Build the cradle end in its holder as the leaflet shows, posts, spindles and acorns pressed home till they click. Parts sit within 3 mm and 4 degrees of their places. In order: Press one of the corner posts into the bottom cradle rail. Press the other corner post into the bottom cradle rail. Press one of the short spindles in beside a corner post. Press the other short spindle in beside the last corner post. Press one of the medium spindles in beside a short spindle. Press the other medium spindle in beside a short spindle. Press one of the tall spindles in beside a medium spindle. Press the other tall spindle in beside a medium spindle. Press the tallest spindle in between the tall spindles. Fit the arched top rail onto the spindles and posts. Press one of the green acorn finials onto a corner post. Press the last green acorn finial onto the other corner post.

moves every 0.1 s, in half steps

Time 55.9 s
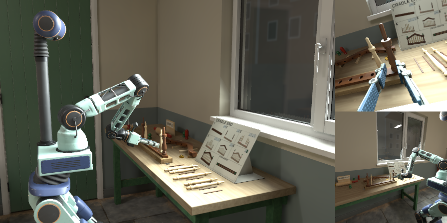C509 R480619709584539537540501408029e461526644

R523502460484500534500
R529504457484502534500
R532506459485502536500
R536508457485500536500
R539510455485500536500
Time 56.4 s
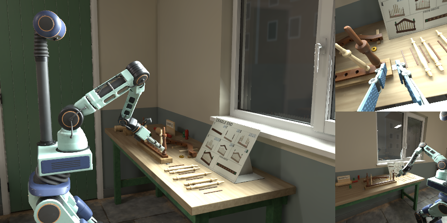C509 R489620697567569529539501408029e463510621

R544512455484500534500
R548512455484500534500
R554514452485502536500e500486450
R556516453487502535500e510504456
R557518455486500533500e521522459
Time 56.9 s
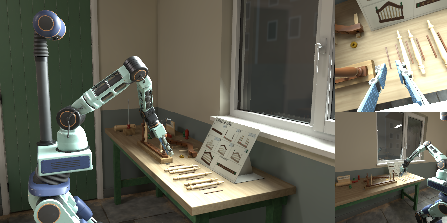C509 R503624684541589517538501407029e462505606

R559518454486500533500e532542459
R558518452484500534500e539558463
R558520452484500534500
R554518457486498533500
R551518456487500530500
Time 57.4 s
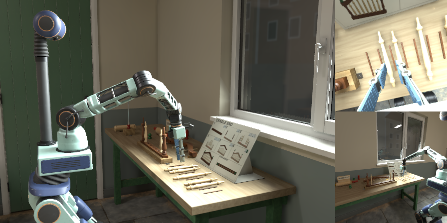C509 R519629671510599505537501407029e472521598

R540514464489500522500
R528510476493500516500
R514504488495500507500
hold
hold
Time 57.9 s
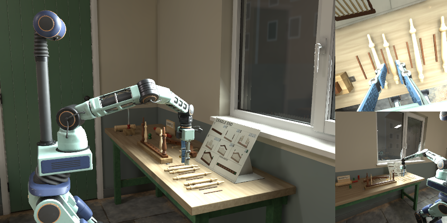C509 R524631666500600500537500407029e476530600

R500514500
R501528502
R501532502
R500528500
R500524500
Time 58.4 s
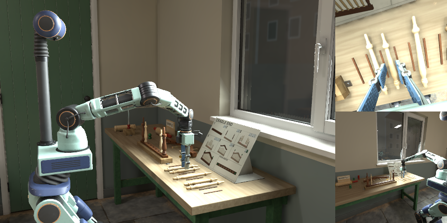C509 R524638666500600500537500407029e477533601

R500522500
R500522500500498500500
R499520498
R500510500
hold
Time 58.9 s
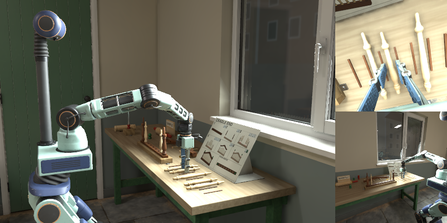C509 R524642666500600500538500408029e477536601

R500500500500500500490
R500500500500500500471
hold
hold
hold
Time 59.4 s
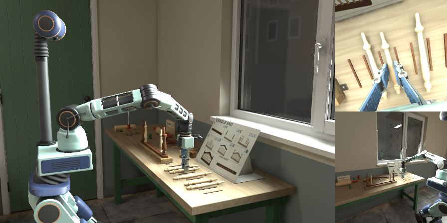C509 R524642666500600500538500408017e477536601

hold
hold
hold
R500480500502500495500
R497458499505500488500
R490434503508500482500
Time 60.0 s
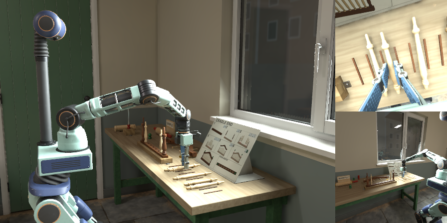C509 R523636666507600502538499408017e476531599

R482422510510500476500
R465430519512500473500e458410478
R448446531513500470500e453412494
R441456537514500467500e446412514
R439460538514500467500e441416530
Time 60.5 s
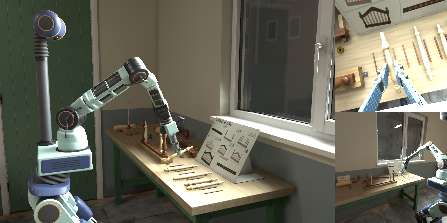C509 R512619674536592514538499408017e464506596

R438462537513500470500e441428537
R440462536513500470500e448444538
R438460537512502468500e459460534
R439460538514502467500
R442460539514500467500
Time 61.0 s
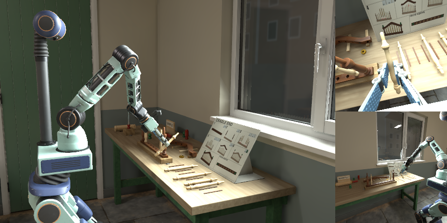C509 R495609684562575525538499407017e451493606

R442460539514500467500
R442460544516500466500
R445462549516500466500
R448468563516498466500
R453476576514494467500
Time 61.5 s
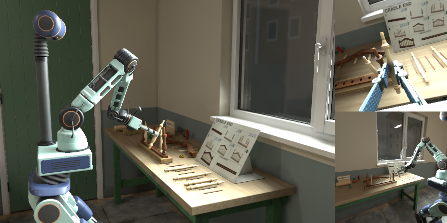C509 R479598699580548535540501408017e450496623

R463486589514492472500
R472496598512490477500
R480502605512490480500
R483504605510488481500
R483504605510486481500
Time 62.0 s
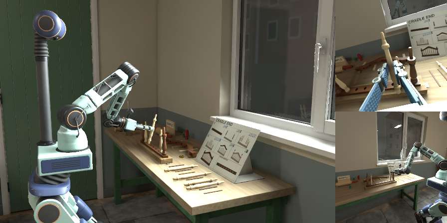C509 R472597727585526547548501412017e449511647

R483504605511486483500
R485504604511488483500
R485504604510488481500
R484508603511488483500
R484512603510488485500
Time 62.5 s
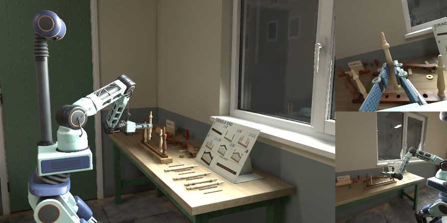C509 R468599755582506557557501418017e442527665

R484520596505490488500
R485530588502492492500
R485538581503494496500
R488542573
R491538558
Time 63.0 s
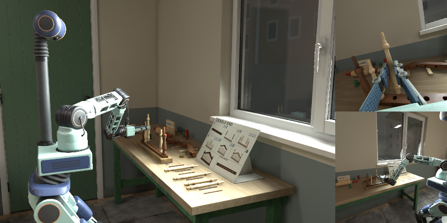C509 R463608778580499560560500420017e433546677

R494528540
R500516521
hold
R503500501
hold
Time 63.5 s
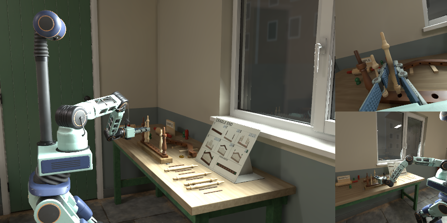C509 R463611782579500561561500421017e430551679

hold
R503506501
R503512501
R501512502
R500510500
R499512498
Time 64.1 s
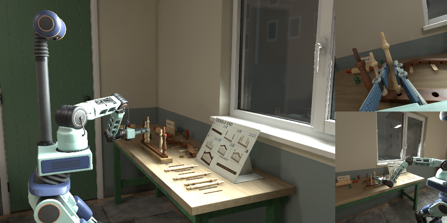C509 R463613782580500561561500420017e430553679

R500514500
R500516500
R500522500
R500524500
R500526500
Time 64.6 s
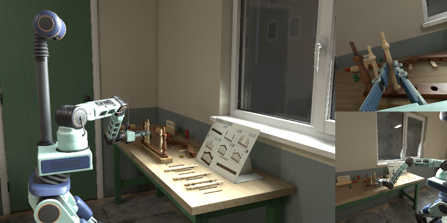C509 R463617782580500560560500420017e429557680

R500526500500500500500
R500532500
R497534499
R500532500
hold
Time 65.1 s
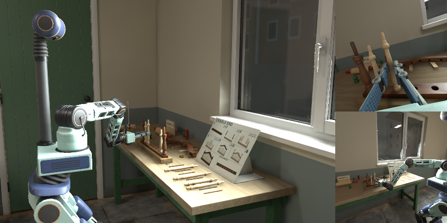C509 R463618782580496560560501420017e427560680

hold
R500516500
R500504500494498506512
R500502500
hold
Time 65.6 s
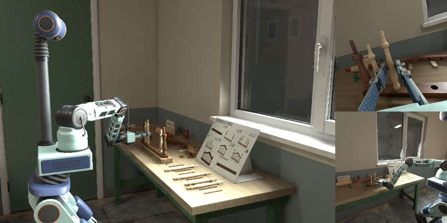C509 R463618782579499561561500421029e429558680

hold
R497498499
R484494488498502501500
R471492473496502505500
R466490446494502510500
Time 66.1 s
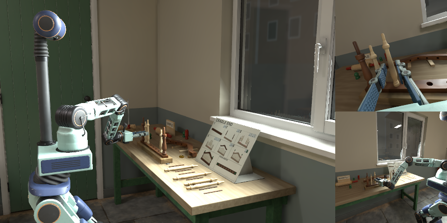C509 R459617778580503560560500420029e429555679

R474492423493502516500
R502494408490504519500
R530500401487504521500e561428448
R544504398487504521500e561432441
R545504400487506521500e558438436
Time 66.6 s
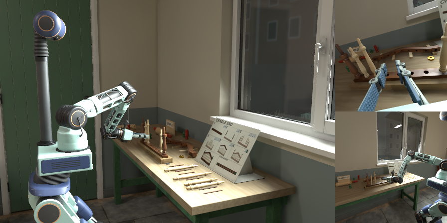C509 R462617752578524557558502419029e443537668

R543504401488506523500e554440429
R544504398488506523500
R544504398487506521500
R544504398487506521500
R544504398486504524500
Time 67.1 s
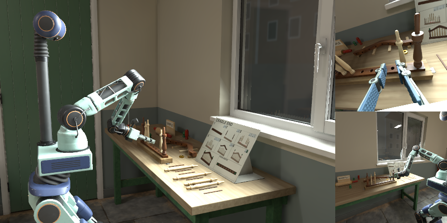C509 R474618724573546550555504416029e456520646

R545504400486504524500
R548504400488506523500
R550506404488504523500
R551508403486504524500
R555508406484504525500
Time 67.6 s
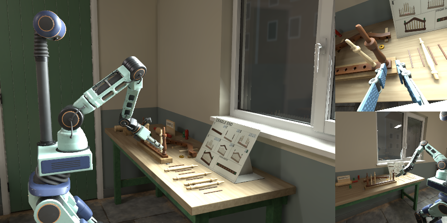C509 R487619697562567541551505414029e459505619

R557510409486504524500
R561512412486504524500
R565516411484504525500
R562514418486504524500
R548510434488504520500
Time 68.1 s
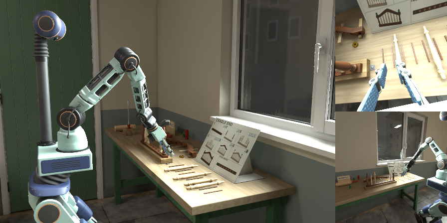C509 R504623674547584529546505411029e453494605

R538508449491504516500
R534508458493502513500
R538506456492502511500e499498503
R539506451491502512500e525516463
R538510449490502515500e540532432
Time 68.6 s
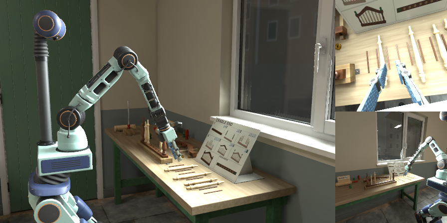C509 R514624661536591522544504410029e452493604

R541512446491502516500e543544421
R549512436489502517500e546556418
R558512422487504521500e545564425
R564514417486504524500e543568442
R564516417486502524500e540568462
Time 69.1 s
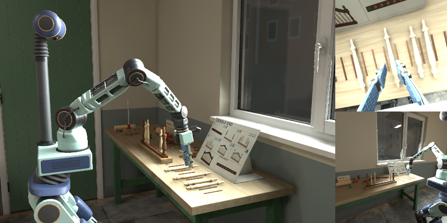C509 R529628641517598510540502408029e464508584

R561514420488502523500
R557514425487504521500
R547510440489504517500
R537508455491502512500
R519504473
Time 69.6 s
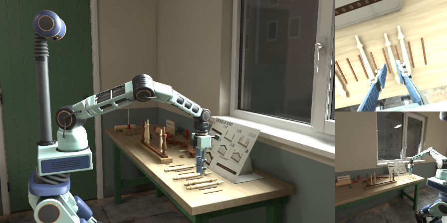C509 R541631624500600500538500407029e472525582

R506502490
hold
hold
R501514502500500500500
R501528502
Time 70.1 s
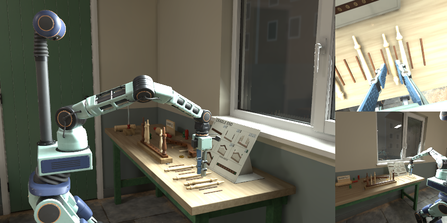C509 R541633624500600500538500407029e473526582

R503532501
R500528500
R498524501
R498522501
R500522500
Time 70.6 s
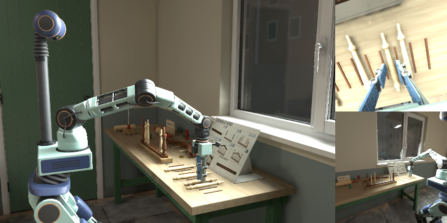C509 R541640624500600500538500407029e474530583

R500520500
R500512500
hold
R502500499500500500490
R502500499500500500471
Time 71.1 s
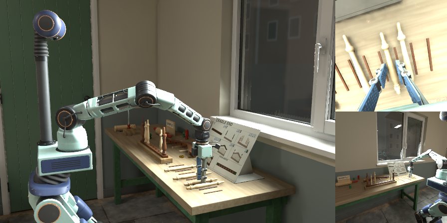C509 R542642624500600500538500407024e475532583

R500500500
hold
hold
hold
hold
hold
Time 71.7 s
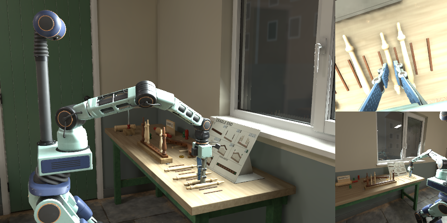C509 R541642624500600500538500407017e475532583

R500480500503500496500
R496456502504500491500
R489430509507500480500
R479422521511500474500
R461434545513500470500
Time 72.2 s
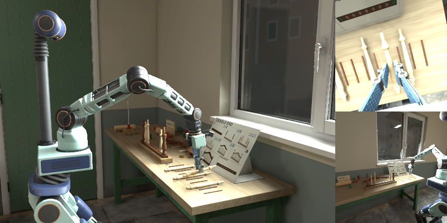C509 R538627627518598506538499407017e467516578

R445456567515500469500
R438468578514500467500
R437470576512500468500
R450478558511500478500
R467484539508500486500
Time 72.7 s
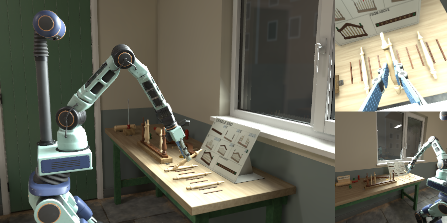C509 R524619645544588517538499407017e450491595

R476490527506500490500e468474554
R476490527506500490500e478484526
R475490525505502488500e492494498
R469490535506500485500
R456480556510500476500
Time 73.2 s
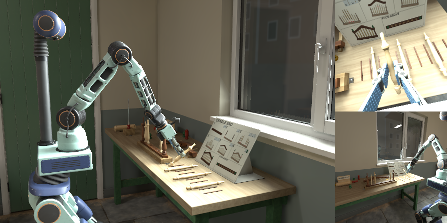C509 R516616654554581521538499407017e446488599

R444468572514500467500
R438462582516500464500
R436466583517500465500
R435468581515500464500
R434466580515500464500
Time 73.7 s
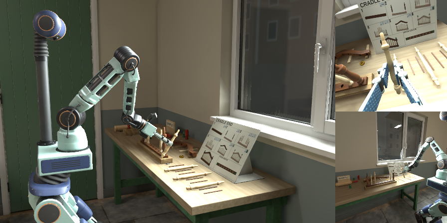C509 R498606676577555531538500407017e453494603

R434466580515500464500
R437470580515500464500
R441474583513500465500
R443480587512498468500
R446488592511496471500e481564623
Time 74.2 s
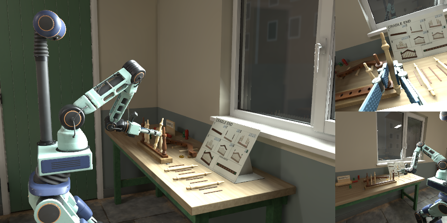C509 R482598699589525538539501408017e457509632

R450492596510496472500e466560617
R457498599510494476500e466560599
R466506599509492479500e468560582
R477516599508492482500
R495528590506492485500
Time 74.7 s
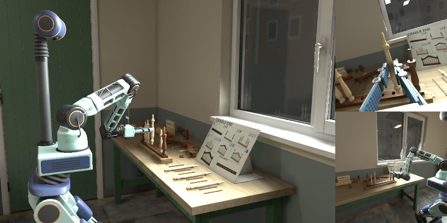C509 R472600726590502544544501410017e448526659

R524544569502494492500
R544550547501496497500
R543544529e520544498
R532530517e516530496
R519516505
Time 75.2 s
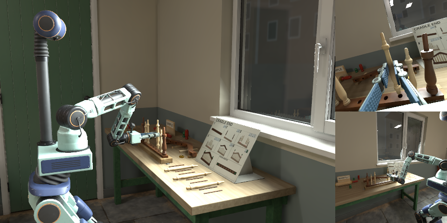C509 R481610736589499545545500411017e449539663

hold
hold
hold
hold
R500506500
R501512502502500499500
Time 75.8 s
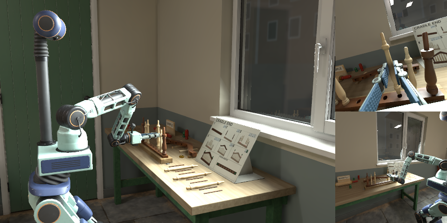C509 R481611736589500546546500411017e450540663

R501512502
R500510500
R500510500
R500512500
R500518500
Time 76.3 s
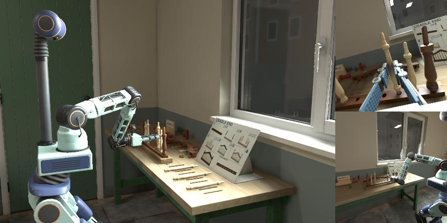C509 R482614736589499546546501411017e449543664

R500524500
R500524500
R500524500
R500526500
R500532500
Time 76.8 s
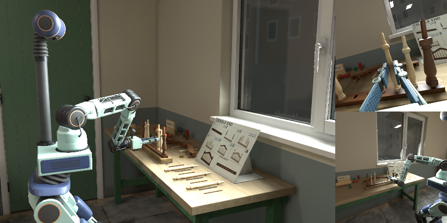C509 R482618736589496545545501411017e449548666

R500532500
hold
hold
hold
R500514500
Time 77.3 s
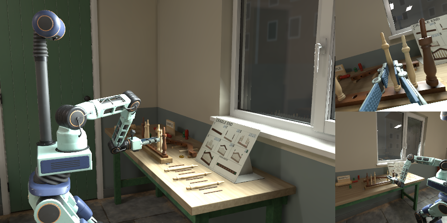C509 R482618736589495545545501411017e449549666

R500502500495500507513
R500500500
hold
hold
R497498499
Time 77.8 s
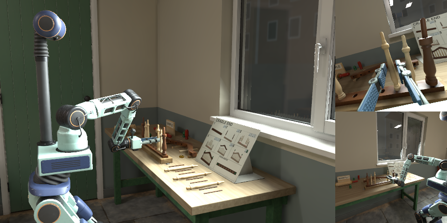C509 R482618736589499545545501411030e449547665

R482496492499500503500
R462494480497500504500
R444492465496500509500
R436492451493500516500
R459494447489502522500
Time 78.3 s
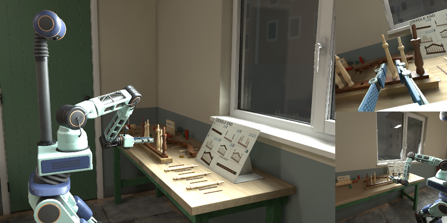C509 R469616728588509546546501411030e450542664

R493498449486502528500
R512502452484502534500
R520502454484504536500e532434430
R523502455484504536500
R521504456484502534500
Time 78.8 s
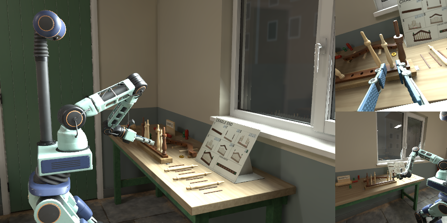C509 R473617715581543540543502410030e458525646

R523504455484502534500
R524504457483502535500
R529504457483500535500
R532506455484502536500
R537510455485502536500
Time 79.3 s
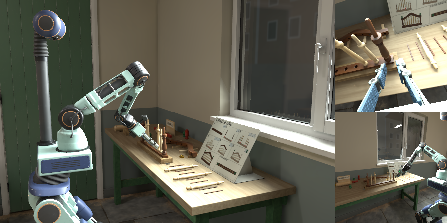C509 R480618702563572529541502409030e462511623

R540512457484502534500
R547512458484502534500
R555514458484500534500e512502443
R562518459484500534500e524522448
R568522458485502536500e531542458
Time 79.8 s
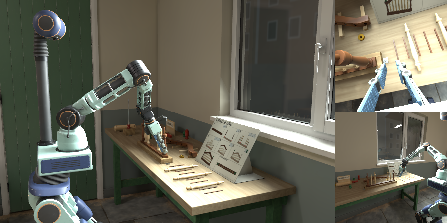C509 R495622691536592517539501408030e465509607

R575524458484502534500e536558466
R579526456484500534500e539572479
R578528459484500534500e537578493
R573526462485500531500e533578509
R559520470488500523500
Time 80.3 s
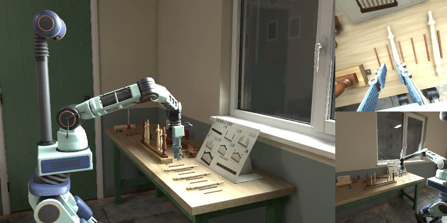C509 R516629679505600503538501407030e475529602

R542514477492500514500
R521508488495500507500
hold
hold
hold
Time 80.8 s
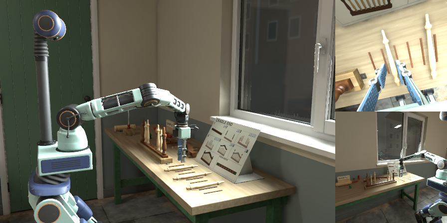C509 R519631677499600500538500407030e477535605

R502514499
R502528499
R500532500
R500528500
R500524500501500497500
